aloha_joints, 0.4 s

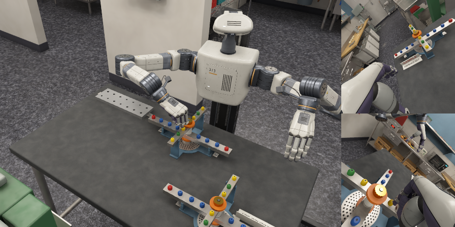R joints 100 41 -83 94 123 -60 -35, 531 -47 136, 4 20 -98, 9 98 20, 0, tips 21 44 81, 17 47 124, 6 43 74, -10 40 66, -22 38 60. L joints 96 65 -58 95 77 -94 27, 556 383 212, 0 0 -100, -100 0 0, 96, tips 15 12 123, 21 -106 124, 4 -106 125, -13 -107 122, -28 -104 102. Torso joints 547. Base. Camera 1465 308 971, -73 -32 -61, -41 91 2
[1.673, 1.127, -1.017, 1.666, 1.353, -1.644, 0.468, 1.00, 0.015, 0.012, 0.123, 0.021, -0.106, 0.124, 0.004, -0.106, 0.125, -0.013, -0.107, 0.122, -0.028, -0.104, 0.102, 1.738, 0.715, -1.456, 1.649, 2.155, -1.043, -0.605, 0.00, 0.021, 0.044, 0.081, 0.017, 0.047, 0.124, 0.006, 0.043, 0.074, -0.010, 0.040, 0.066, -0.022, 0.038, 0.060, 0.547, 0.000, 0.000, 0.000]

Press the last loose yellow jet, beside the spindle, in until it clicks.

[1.670, 1.129, -1.018, 1.669, 1.353, -1.641, 0.469, 1.00, 0.015, 0.012, 0.123, 0.021, -0.106, 0.124, 0.004, -0.106, 0.125, -0.013, -0.107, 0.122, -0.028, -0.104, 0.102, 1.792, 0.707, -1.461, 1.637, 2.185, -1.070, -0.586, 0.00, 0.021, 0.044, 0.081, 0.016, 0.050, 0.125, 0.006, 0.043, 0.074, -0.010, 0.040, 0.066, -0.021, 0.038, 0.060, 0.548, 0.000, 0.000, 0.000]
